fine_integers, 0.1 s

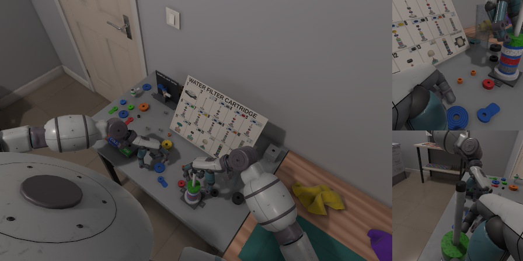R 472 -76 125, -43 15 -89, 34 94 0, 32, tips 22 23 138, 24 94 139, 9 56 79. L 544 138 39, -36 -30 -88, -64 76 0, 34, tips 24 -21 139, 24 -95 140, 9 -54 93. Base. Camera 69 -169 1063, 57 15 -81, 31 -95 4
47221,-7629,12487,-4658,-26354,-1077,3152,2246,2292,13849,2420,9361,13872,874,5608,7893,54423,13805,3898,9187,-25142,2288,3351,2363,-2085,13873,2351,-9546,14016,866,-5405,9275,0,0,0

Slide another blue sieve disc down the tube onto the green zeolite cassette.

49031,-9004,14305,-5023,-26297,-1163,3491,2090,2036,14252,2220,9668,14448,874,5558,8243,54408,13793,3912,9188,-25141,2286,3375,2364,-2163,13929,2352,-9566,14021,867,-5408,9289,-1,19,3
